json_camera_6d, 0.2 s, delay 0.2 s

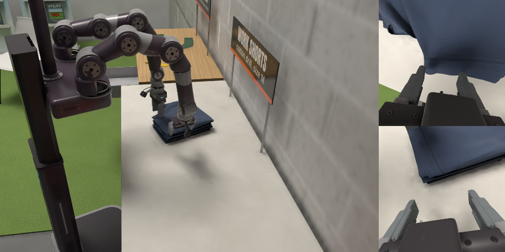R -42 14 1688, -15 41 90, 93 -25 27, 94. L -166 -76 1856, -3 84 54, 50 48 -72, 59. Base. Camera 1857, 2 -84 -54
{"right": {"position": [-0.042, 0.014, 1.688], "rotation": [-0.336, -0.876, 0.346, 0.929, -0.250, 0.272], "gripper": 0.094}, "left": {"position": [-0.166, -0.076, 1.856], "rotation": [0.865, -0.248, 0.437, 0.501, 0.481, -0.719], "gripper": 0.059}, "base": [0.000, 0.000, 0.000]}

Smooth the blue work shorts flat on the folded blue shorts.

{"right": {"position": [-0.042, 0.014, 1.688], "rotation": [-0.336, -0.876, 0.347, 0.929, -0.250, 0.271], "gripper": 0.094}, "left": {"position": [-0.163, -0.100, 1.873], "rotation": [0.864, -0.245, 0.440, 0.502, 0.480, -0.719], "gripper": 0.052}, "base": [0.000, 0.000, 0.000]}
